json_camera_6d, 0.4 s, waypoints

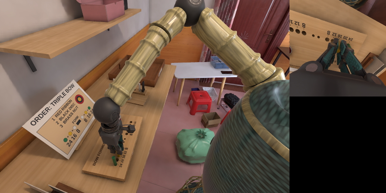R -119 223 614, 2 77 63, -21 62 -75, 8. Base. Camera 646, -2 -78 -63
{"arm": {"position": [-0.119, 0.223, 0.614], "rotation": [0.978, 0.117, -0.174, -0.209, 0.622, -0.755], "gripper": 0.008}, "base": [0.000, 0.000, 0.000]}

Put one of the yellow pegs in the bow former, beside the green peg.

{"arm": {"position": [-0.118, 0.228, 0.618], "rotation": [0.978, 0.117, -0.175, -0.209, 0.622, -0.754], "gripper": 0.000}, "base": [0.000, 0.000, 0.000]}
